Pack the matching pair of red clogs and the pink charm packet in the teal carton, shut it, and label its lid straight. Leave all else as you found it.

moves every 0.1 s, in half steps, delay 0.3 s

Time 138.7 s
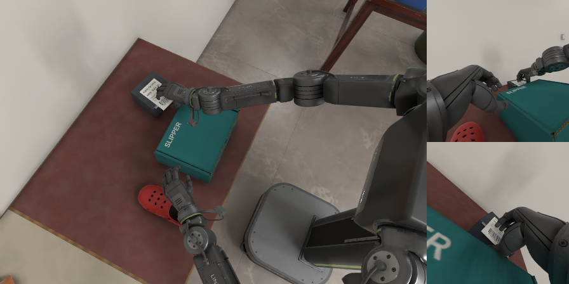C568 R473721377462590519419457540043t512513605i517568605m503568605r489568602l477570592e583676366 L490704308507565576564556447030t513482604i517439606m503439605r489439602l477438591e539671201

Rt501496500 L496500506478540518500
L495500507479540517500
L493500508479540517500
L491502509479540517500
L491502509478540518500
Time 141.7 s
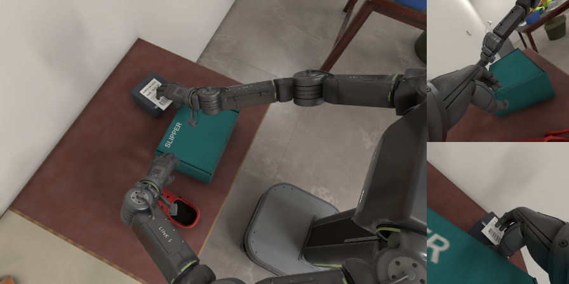C568 R473721377462591519419458540044t513511604i517568605m503568605r489568602l477570592e583676366 L484708311522594525479529407033t525477605i518429606m503434607r489437603l477437591e519656230

Lt498455466m501460479r497461483l492469482
Lt488472478i501490491l496481486
Lt490488491m500494493r499491493
Lt493496499r499493493l499496497
R502506504t500504500i500495500m500495500r500495500l500496500
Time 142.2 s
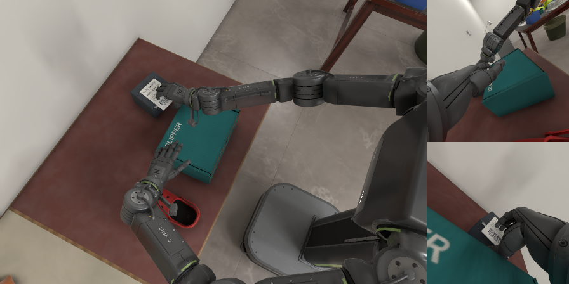C568 R473721377462591519419457540045t512511605i517568605m503568605r489568602l477570592e583676366 L484708311522594525479529407026t553417564i522381583m504374589r486385589l467400575e519656230

R497506508t500505500
R492506515i500495500m500495500r500495500l500496500
R485500519t500504500i500495500m500495500r500495500l500496500 Ll500500499
R487496515t500504500i500495500m500495500r500495500l500496500 Lt501500500
R494494510t500504500i500495500m500495500r500495500l500496500 Ll501500500
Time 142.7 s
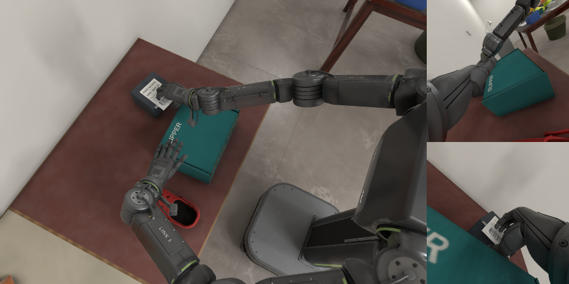C568 R472723378462590519419457540036t512514605i517563605m503563605r489563602l477566592e582675365 L484708311522594525479529407025t547413563i522379581m504371585r485378582l466397572e519656230

R502494504t500505500i500495500m500495500r500495500l500496500 Ll501500500
R505494502t500505500i500495500m500495500r500495500l500495500 Ll500500501
R509494500t500505500i500495500m500495500r500495500l500495500 Lt499500500
R510494497t500505500i500495500m500495500r500495500l500495500
R512494496t500505500i500495500m500495500r500495500l500494500 Ll500500499
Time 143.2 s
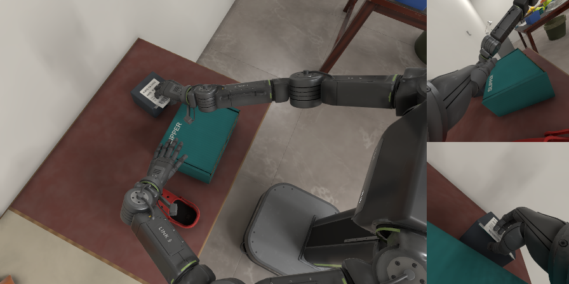C568 R470722380461590519419457540022t512521605i517555605m503555605r489555602l477559592e580673363 L484708311522594525479529407025t547413563i522379581m504371585r485378582l467396571e519656230

R511494495t500505500i500494500m500495500r500495500l500494500
R510494497t500505500i500494500m500495500r500495500l500494500 Ll500499498
R510494497t500505500i500494500m500494500r500495500l501494500 Ll500499499
Rt500506500i500499500m500494500r500495500l501494500
R508496498t500502499i500496498m500498499r500494500l500493500e501496506
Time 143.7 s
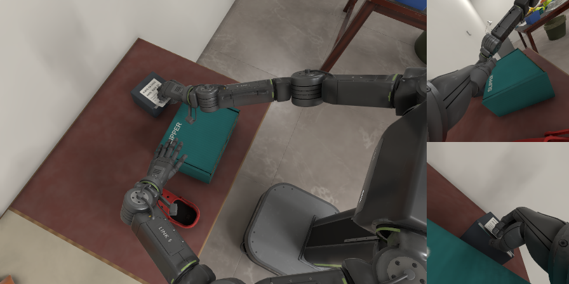C568 R472721380461590519419457540010t513527605i517550606m503549606r489549602l476551592e582675365 L484708311522594525479529407025t546413563i522379581m504371585r485378582l467398573e519656230

Rt501509497i500491497m501496497r500495500 Ll499499498
Rt502515493i499486494m501493495
R504496500503500505500t502520491i499485494m501492496r501496498
R506492499508500516500t502515493i499485493r501494497 Ll500499499
R504482500512500525500i499485494
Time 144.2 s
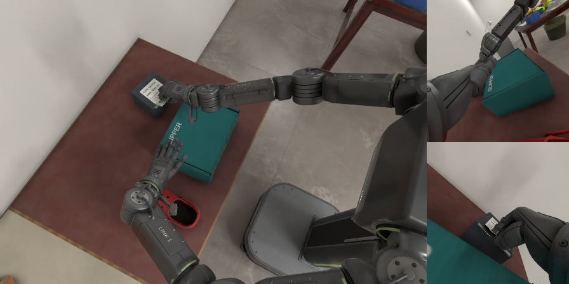C568 R472720379461590520419456540000t513534603i518548606m504547605r489543603l476543592e582675367 L484708311522594525479529407025t546413563i522379581m504371585r485378582l466397572e519656230

R502470504515500531500
R496460506515500531500t501514494l501499500 Ll500499498
R492454511512498525500i498486494m500495497r501498499
R485452514509498518500t500513495
R480450519507500514500 Ll500499499
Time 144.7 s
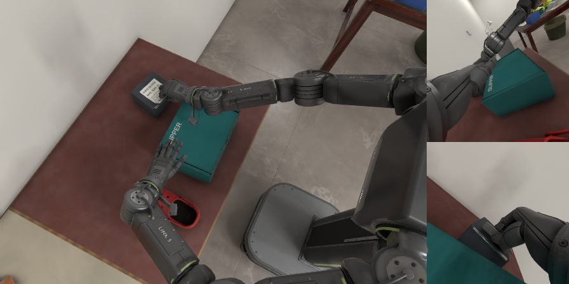C568 R471716380447581526427441536000t514537602i518544605m504544604r490538601l476543592e585678367 L484708311522594525479529407025t546413563i522379581m504371585r485378582l466396571e519656229

R480444519507500514500
R483438515508500516500
R494428510509500518500 Ll500499498
R508418498511500522500r500501501e512496525
R527420482511500526500
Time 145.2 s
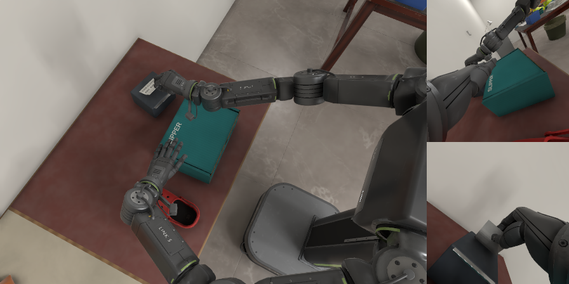C568 R466705384438572531435431531000t513537603i515545605m504544604r490538600l477542592e584676367 L484708311522594525479529407025t546413563i522379581m504371585r485378582l467396571e519656230

R546438466511498526500 Ll500499499
R564460449511496526500
R581476433510492524500 Ll500499499
R594486420509490522500e576550518 Ll499499498
R601494415508488521500e577548516
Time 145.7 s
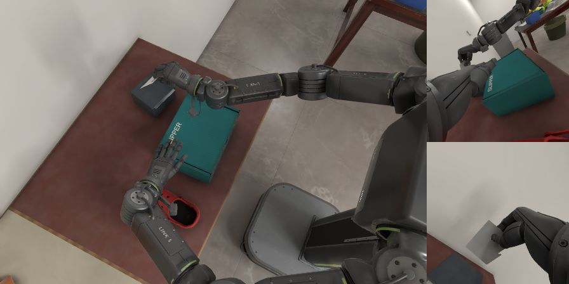C568 R471691380427558535447419525000t513537603i515545605m504544604r490538601l477542592e591679373 L484708311522594525479529407025t546413563i522379581m504371585r485378582l467397572e519656230

R602502412509486522500e576544509
R601516410509486527500e573544500 Ll500499499
R600532413510484529500t499512495i501486494 L504504504l500499499
R597548416510484529500 L509514513
R585558424510486524500 L511524522l500499498
